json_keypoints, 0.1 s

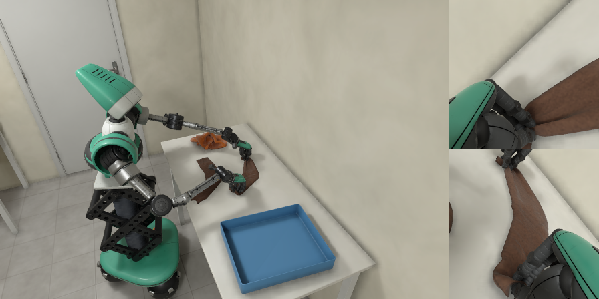R 603 -154 14, 3 3 -100, 79 61 5, 0, tips 15 33 123, 21 45 124, 5 44 123, -12 47 122, -28 49 109. L 719 107 16, 5 0 -100, -100 -6 -5, 0, tips 15 -38 125, 22 -51 126, 5 -49 125, -12 -47 122, -27 -49 109. Base. Camera 375 -1350 1123, 12 81 -57, 99 -16 -3
{"right": {"points": [599.1, -157.4, 134.1, 595.3, -159.6, 13.8, 611.2, -147.4, 14.7], "thumb": [15.3, 32.6, 122.7], "index": [20.6, 45.2, 123.8], "middle": [4.8, 43.6, 123.5], "ring": [-12.4, 47.1, 122.0], "little": [-28.0, 48.6, 109.2]}, "left": {"points": [712.9, 106.9, 135.6, 708.8, 106.0, 15.2, 728.7, 107.2, 16.2], "thumb": [14.9, -38.3, 124.6], "index": [21.9, -50.9, 125.9], "middle": [5.0, -49.1, 125.3], "ring": [-12.4, -47.2, 121.9], "little": [-27.2, -48.9, 109.3]}, "base": [0.0, 0.0, 0.000]}

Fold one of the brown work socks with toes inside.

{"right": {"points": [600.1, -158.4, 131.2, 595.8, -160.7, 10.8, 611.7, -148.5, 11.7], "thumb": [21.3, 72.8, 101.7], "index": [17.4, 23.2, 110.8], "middle": [5.2, 33.9, 117.7], "little": [-27.9, 48.6, 109.2]}, "left": {"points": [714.1, 107.6, 131.2, 709.2, 106.8, 10.9, 729.5, 108.1, 11.7], "thumb": [21.4, -84.1, 96.6], "index": [17.5, -23.7, 110.8], "middle": [4.9, -34.8, 117.1], "little": [-27.1, -48.9, 109.3]}, "base": [0.0, -0.1, 0.000]}
